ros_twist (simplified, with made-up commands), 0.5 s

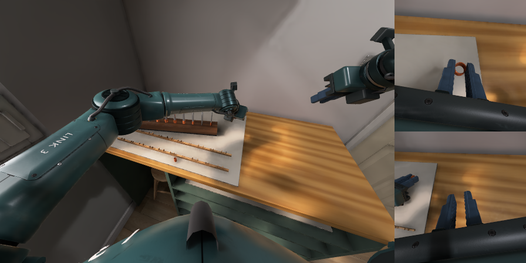R 473 -350 232, 64 0 -76, 0 -100 0, 15. L 624 -163 65, 62 -39 -68, -52 -86 1, 18. Base. Head 1 42. Camera 113 2 419, 74 2 -67, 3 -100 0

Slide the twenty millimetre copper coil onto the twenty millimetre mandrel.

right_twist: {linear: {x: 0.000, y: 0.000, z: 0.000}, angular: {x: 0.00, y: 0.00, z: 0.00}}
right_gripper: {position: 0.015}
left_twist: {linear: {x: -0.042, y: 0.214, z: 0.149}, angular: {x: 0.00, y: 0.00, z: 0.23}}
left_gripper: {position: 0.000}
cmd_vel: {linear: {x: 0.000, y: 0.000}, angular: {z: 0.000}}
head: {pan: 0.00, tilt: 0.00}
